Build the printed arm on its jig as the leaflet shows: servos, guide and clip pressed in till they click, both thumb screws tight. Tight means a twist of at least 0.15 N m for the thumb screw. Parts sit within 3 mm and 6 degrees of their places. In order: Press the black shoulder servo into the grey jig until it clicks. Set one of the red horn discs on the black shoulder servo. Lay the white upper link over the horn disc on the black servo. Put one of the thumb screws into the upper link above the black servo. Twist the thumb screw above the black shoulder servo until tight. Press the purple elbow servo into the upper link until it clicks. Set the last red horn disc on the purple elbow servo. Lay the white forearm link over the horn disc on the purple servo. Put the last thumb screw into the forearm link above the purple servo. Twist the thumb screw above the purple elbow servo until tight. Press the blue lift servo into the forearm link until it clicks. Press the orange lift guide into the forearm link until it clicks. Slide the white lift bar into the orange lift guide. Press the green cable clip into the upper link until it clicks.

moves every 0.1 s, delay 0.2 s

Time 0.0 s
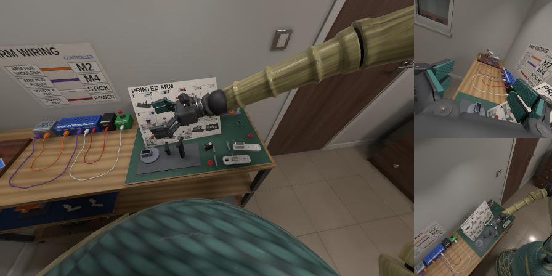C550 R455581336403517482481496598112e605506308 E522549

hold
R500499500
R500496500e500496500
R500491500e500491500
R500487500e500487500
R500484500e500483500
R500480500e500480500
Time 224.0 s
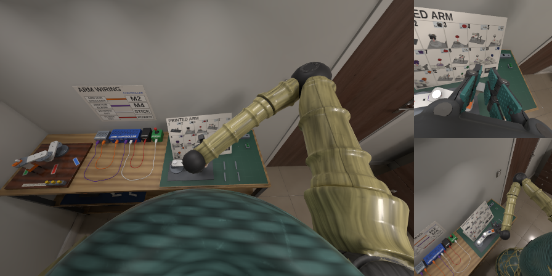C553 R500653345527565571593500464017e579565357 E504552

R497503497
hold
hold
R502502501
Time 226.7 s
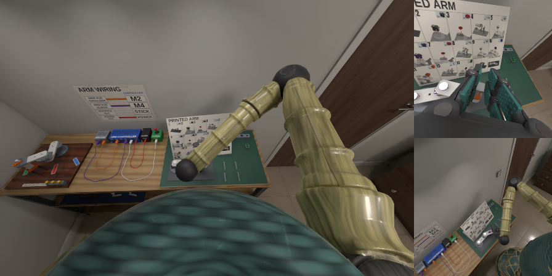C553 R498660343529565570592502461017e574568358 E504552

R500519500
R500518499
R500518499
R500518500
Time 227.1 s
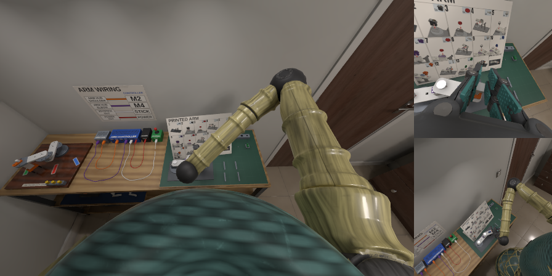C553 R498666343529565570592502461017e572573359 E504552

R500517500
R500514499
R500510500
R499506500
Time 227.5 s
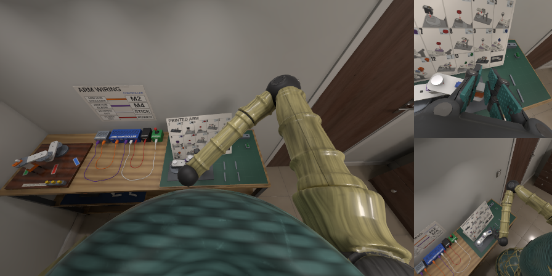C553 R498674343529565570592502461017e571578359 E504552

hold
hold
R500501500500500500514
R500501500500500500506
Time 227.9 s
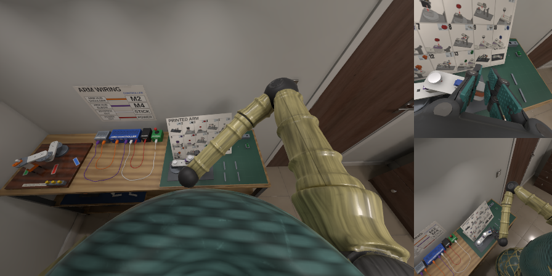C553 R498676343529565571592502461017e570579359 E504552

hold
hold
hold
hold
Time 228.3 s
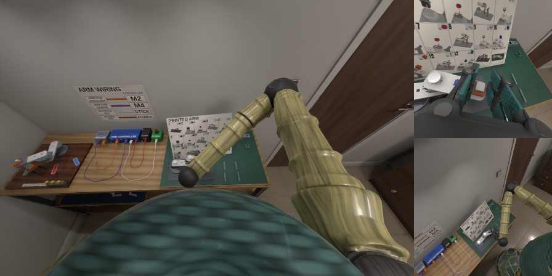C553 R498676343529565571592502461026e570579359 E504552

R502489501499501500496
R506481504498502501500
R517487511495507503500e530485496
R528498517492511504500e543491493
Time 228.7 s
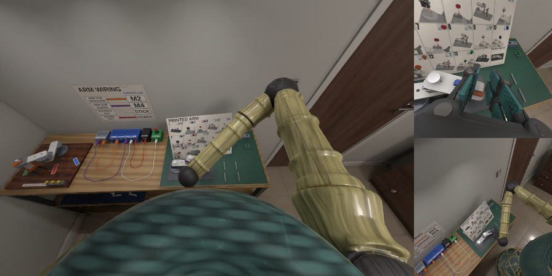C553 R499673343529566570592501460022e574576358 E504552

R534506521491513505500e552499489
R535511522491514505510
R535513521491514506500
R534514520491514507508
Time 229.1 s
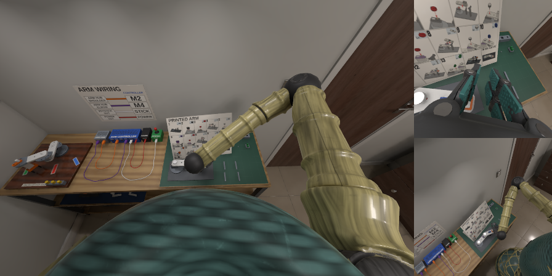C553 R511673351535575556584502445022e594575354 E504552

R534513521492514507500
R535514522493514507508
R536514521493514508500
R535514521493514508504
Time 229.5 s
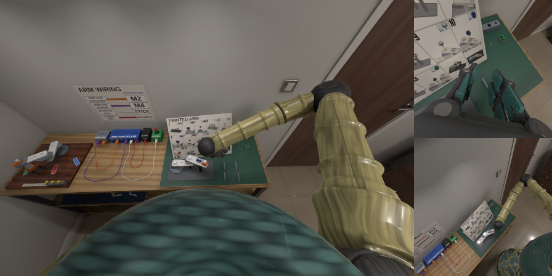C553 R526679360538585538570501428036e615577345 E504552

R533514521494514509500
R533514521494514509504
R534514522494514510500
R534514523495514510500
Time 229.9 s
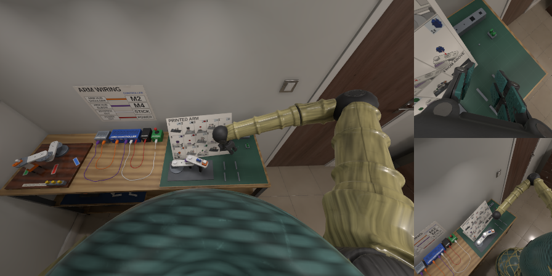C553 R542686369533592521552501415048e631580335 E504552

R534515522496514510500
R532515523497514510500
R532516524498514510500e523514478
R532517524498514511500
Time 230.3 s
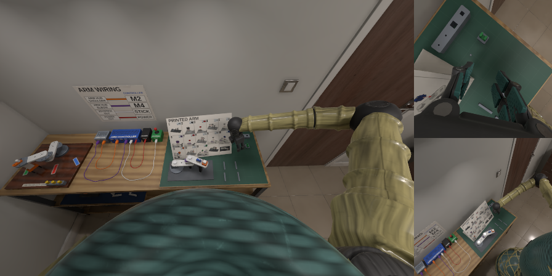C553 R557692379522597508533500405049e643584326 E504552

R532519524498514511500
R530521524499513510500
R523521518500510508500
R515519511500506505500
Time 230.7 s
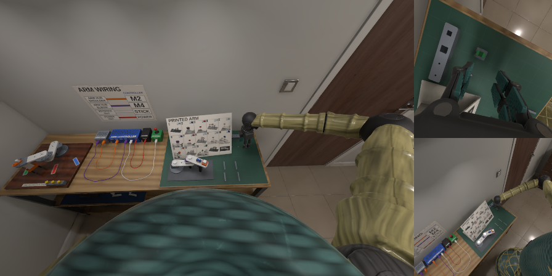C553 R571700390507600501511500401049e649590318 E504552

R506511505501503502500
hold
R499499500
hold
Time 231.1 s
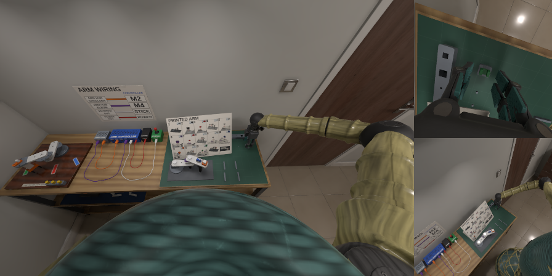C553 R576707394500600500503500400049e650593316 E504552

hold
hold
hold
R498499499
hold
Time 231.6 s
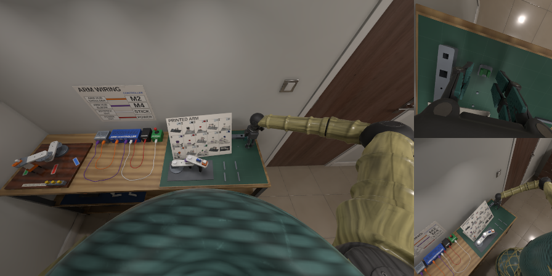C553 R576707394500600501503501400049e651593316 E504552

hold
hold
R499506499500500500487
R499512498500501500500
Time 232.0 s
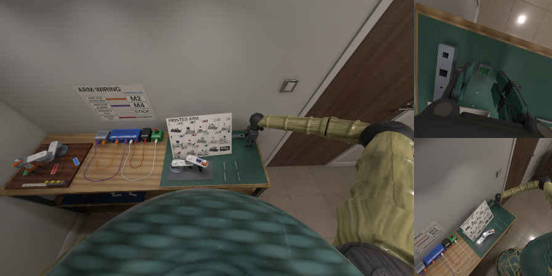C553 R576707394500600501503501400049e651593316 E504552

R499514499
R500511500
R500507500
R500502499
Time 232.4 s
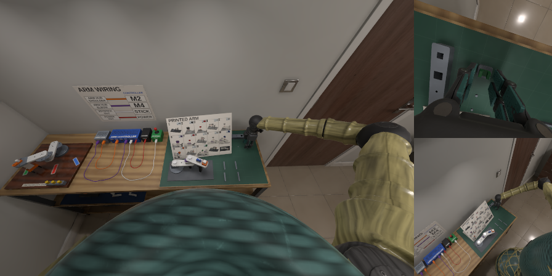C553 R576712393500600501502501400036e649596317 E504552

hold
R500499500500500500463
hold
R499500500
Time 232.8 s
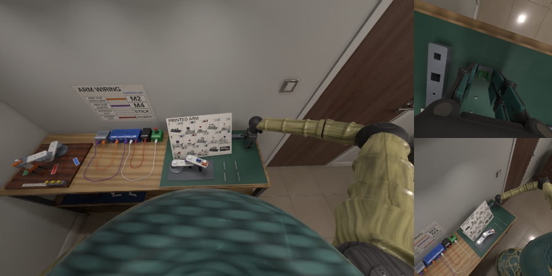C553 R576713393500600501502501400036e649596317 E504552

hold
hold
hold
R500493500
R499484499
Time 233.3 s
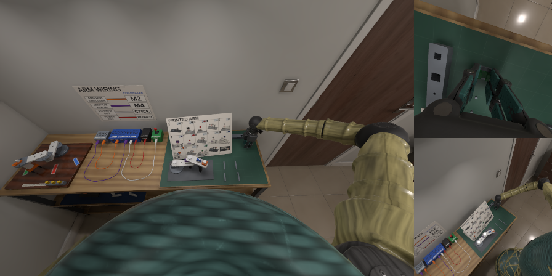C553 R576713393500600501502501400023e649596317 E504552

R493476495e505493496
R484472490e504490498
R473472483e500490502
R463474478
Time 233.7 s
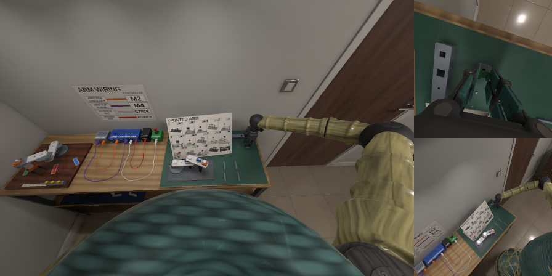C553 R574705392500600501502501400023e651592316 E504552

R458477476
R456480476499499501500
R454482477
R452484481
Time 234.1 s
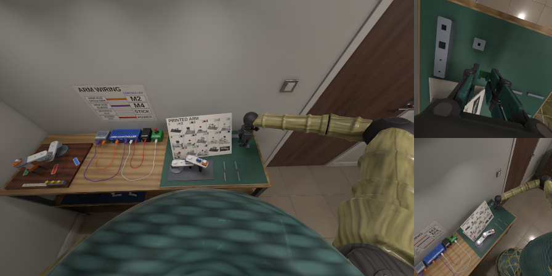C553 R558694383500600501502501400023e649589319 E504552

R450486484e476500522
R448488486e472502524
R448488486e470503524
R449488487e468501524
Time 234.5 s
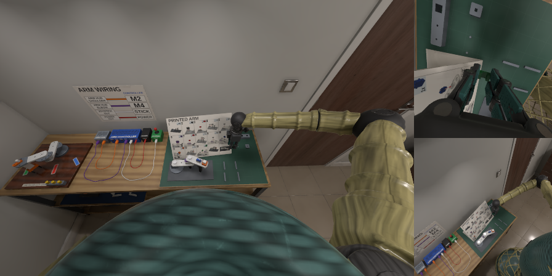C553 R537688374500600501503501400023e639588329 E504552

R449489487e465502524
R449488487500499500500e462501524
R448488487e461501523
R450489488e465517517
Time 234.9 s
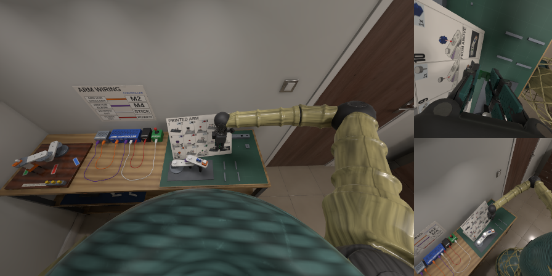C553 R515682369500600501503501400023e624588340 E504552

R458492489e476546505
R468494491e481562496
R473495493e479562493
R468495492e472563492
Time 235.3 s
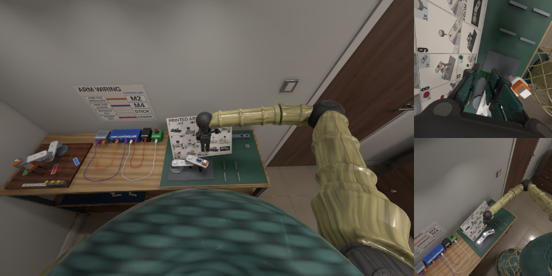C553 R495678364500600500504500400023e612604343 E504552

R460494489e460566491
R454496486e451565489
R452500485e445558488
R454508484e447549487
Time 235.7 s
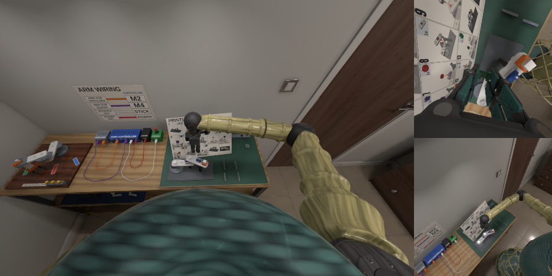C553 R479675360499600500504500400023e595631340 E504552

R461520483e457539486
R470529484501499500500e471530486
R484529488e487520489
R495525493e498513491
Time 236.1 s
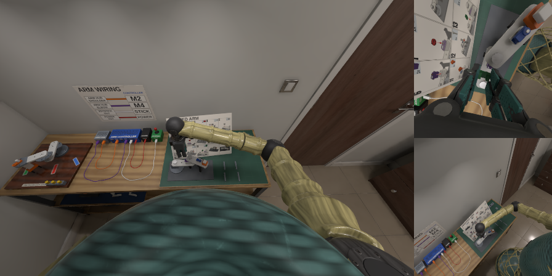C553 R461680353500600500504500400023e576649334 E504552

R500520496
R500514499
R500507499
hold
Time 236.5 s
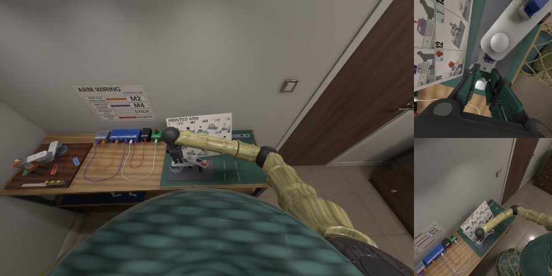C553 R457690350499600501505501400023e575653332 E504552

hold
hold
hold
R501503500
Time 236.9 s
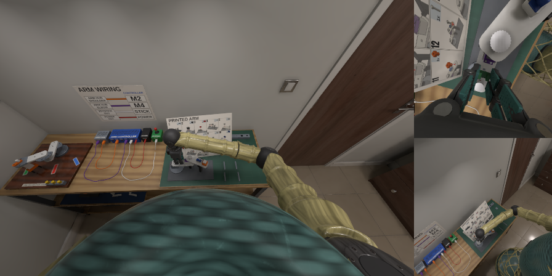C553 R458691350499600501505501400023e576653331 E504552

R502505500
R502504500
R501503500
hold
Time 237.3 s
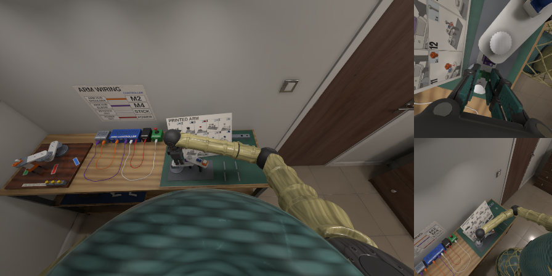C553 R458693350499600501505501400023e576654331 E504552

hold
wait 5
R500501501
R500502501500501499500
R500503500
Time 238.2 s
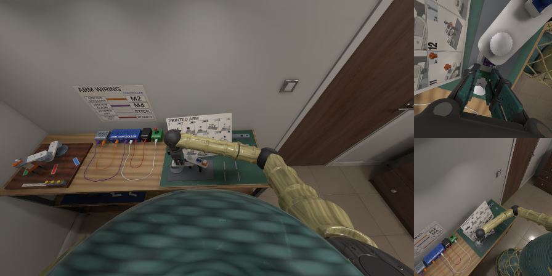C553 R458693350499600501505501400023e577654331 E504552

hold
R500502499
R500502500
hold
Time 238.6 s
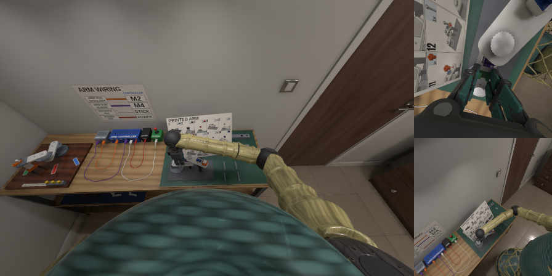C553 R458694351500600501504501400023e576654331 E504552

R500500500
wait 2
R500501500
R500503500
R500504500
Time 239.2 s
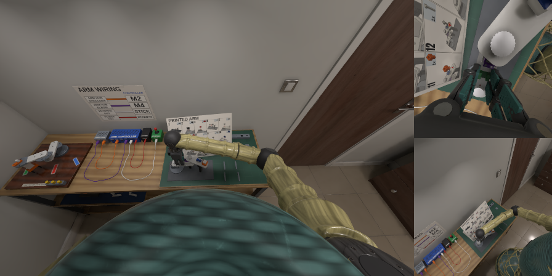C553 R458695351500600501504501400023e576654331 E504552

R500504500
R500505500
R500506500
hold
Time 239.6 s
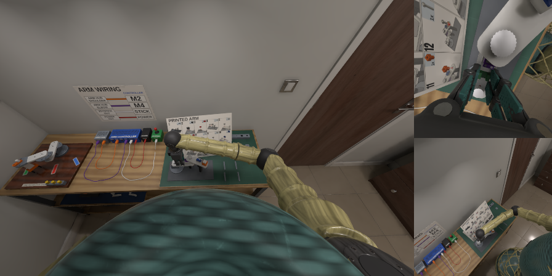C553 R458696351500600501504501400023e576654331 E504552

hold
R500505500
R500503500
R500502500
R500500500
hold
R500499500
hold
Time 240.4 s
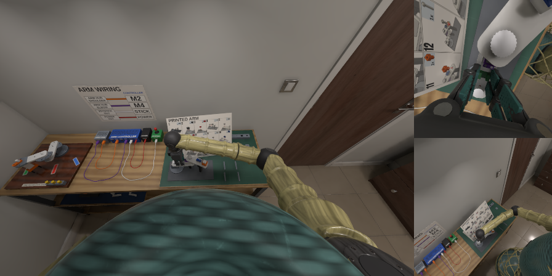C553 R458696350500600501504501400023e576654330 E504552

hold
R500499500499500499515
R500499500499500499511
R500499500500499500500
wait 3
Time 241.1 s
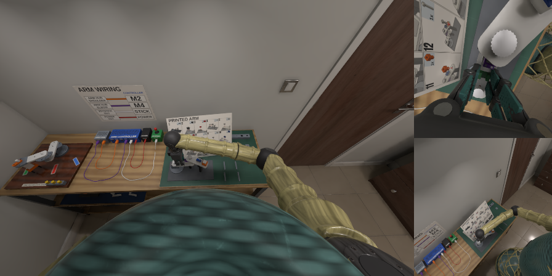C553 R458696351501600501504501400023e576654331 E504552

hold
hold
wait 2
R500500500500500500466
hold
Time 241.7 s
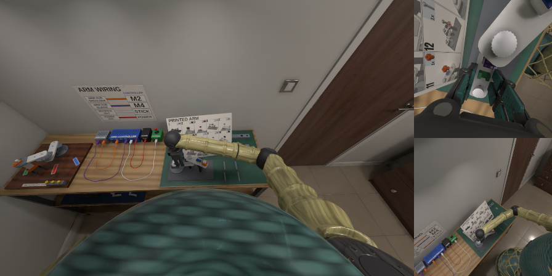C553 R458695351501600501504501400034e576654331 E504552

hold
hold
R500499500
R500497500
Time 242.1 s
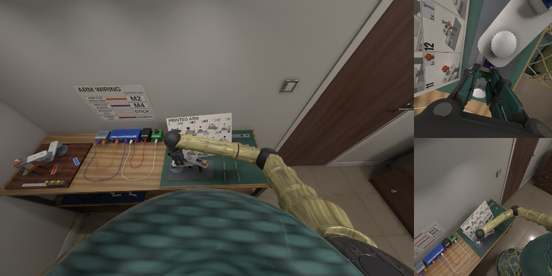C553 R458695351501600501504501400023e576654331 E504552

hold
hold
hold
R499501500
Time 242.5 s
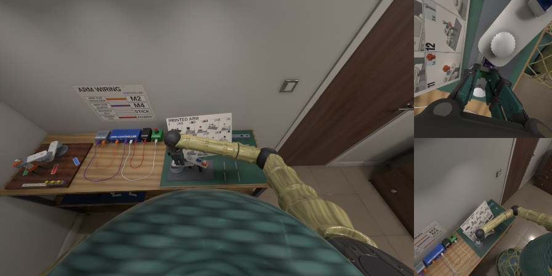C553 R458695351501600501504501400023e576654331 E504552

R499503500
R500504500
R500504500
R500505500
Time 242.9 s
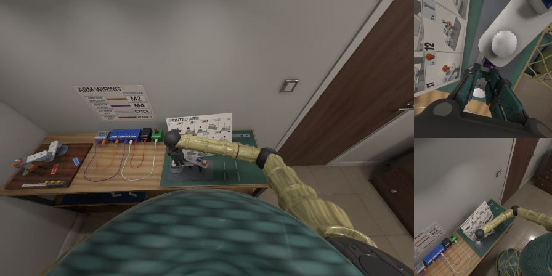C553 R458695351501600501504501400023e576654331 E504552

R500507500
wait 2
R500505500
R500503500
R500502500
R500500500
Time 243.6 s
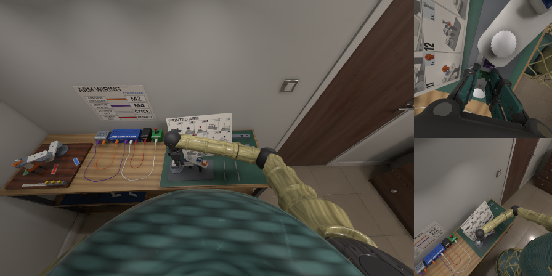C553 R458695351501600501504501400023e576654331 E504552

hold
R500499500
hold
hold
R500499500500500500514
R500499500500500500511
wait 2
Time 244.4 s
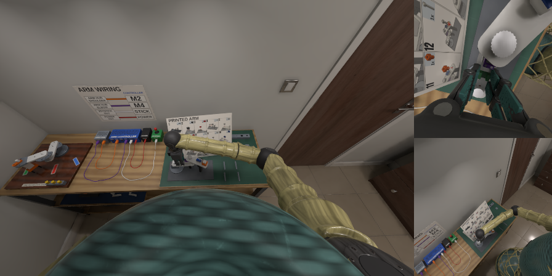C553 R458695351501600501504501400035e576654331 E504552

hold
hold
R499500500500500500466
hold
R500500500
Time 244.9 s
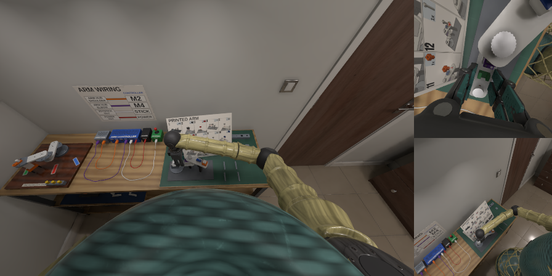C553 R458695351501600501504501400023e576654331 E504552

hold
R500499500
R500497500
hold
hold
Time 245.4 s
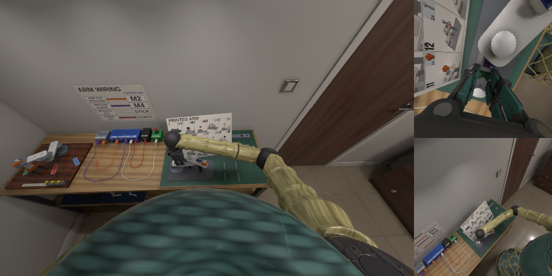C553 R458695351501600501504501400023e576654331 E504552

hold
R500501500
R500503500
R500504500
R500504500
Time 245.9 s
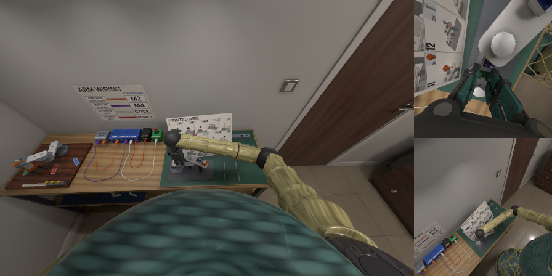C553 R458695351501600501504501400023e576654331 E504552

R500505500
R500507500
hold
hold
R500505500
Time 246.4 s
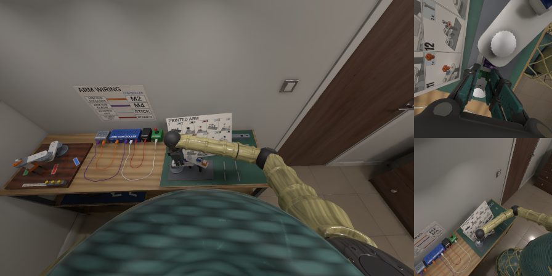C553 R458695351501600501504501400023e576654331 E504552

R500504500
R500502500
R500501500
R500500500
R500499500
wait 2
R500499500500500500514
R500499500500500500511
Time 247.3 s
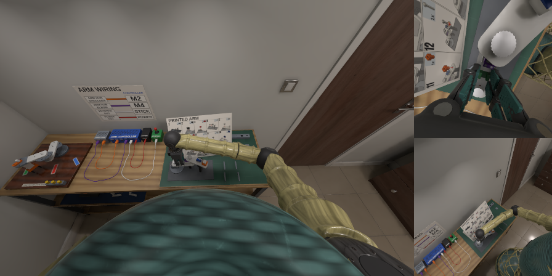C553 R458695350501600501504501400023e576654331 E504552

hold
hold
hold
hold
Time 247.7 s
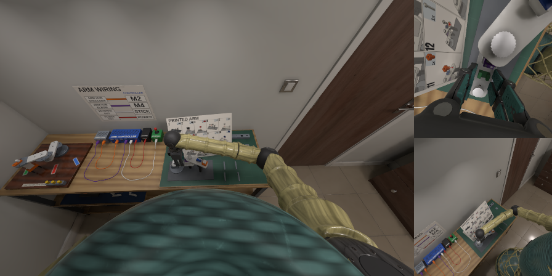C553 R458695351501600501504501400034e576654331 E504552

R500500500500500500466
hold
hold
hold
R500499500
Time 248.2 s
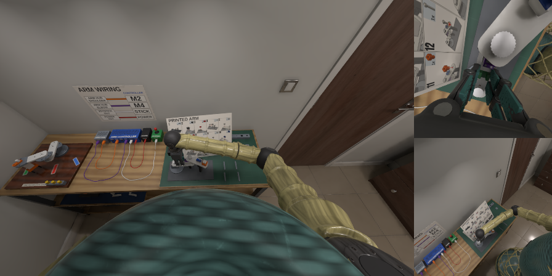C553 R458695351501600501504501400023e576654331 E504552

R500498500
R500497500
hold
hold
hold
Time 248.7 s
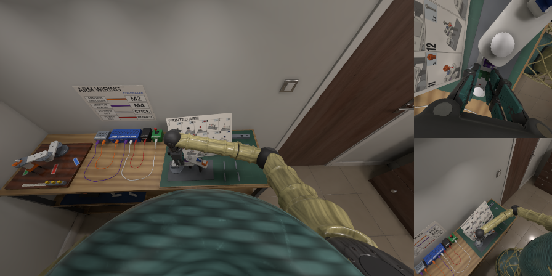C553 R458694351501600501504501400023e576653331 E504552

R499502500
R499503500
R500504500
R500505500
R500506500
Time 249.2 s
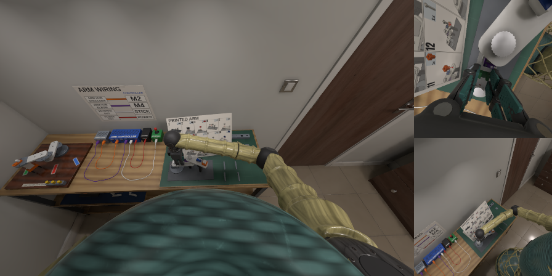C553 R458695351501600501504501400023e576654331 E504552

R500507500
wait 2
R500506500
R500504500
R500502500
R500500500500500500515
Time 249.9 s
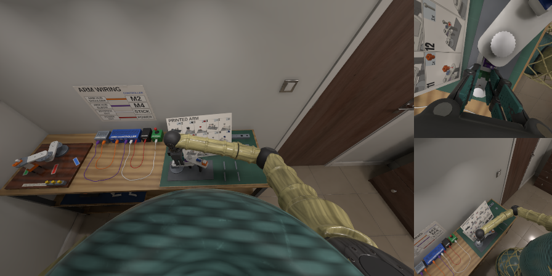C553 R458695351501600501504501400023e576653331 E504552

R500500500500500500511
hold
hold
hold
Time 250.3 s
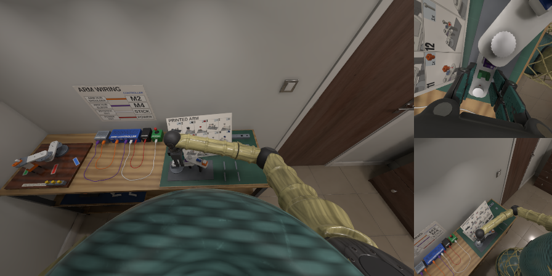C553 R458695351501600501504501400034e576653331 E504552

hold
R500485498500499499500e497498502
R501470496500497498505
R505463490501492494500
R510463484501488490537
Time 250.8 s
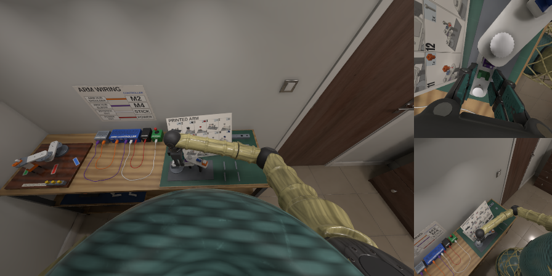C553 R459691350501600501506501400034e575652332 E504552

R512465483501486489500e495460527
R513468484502485489540e497443534
R515469485503484488532e496434534
R516470484503484488529e494430531
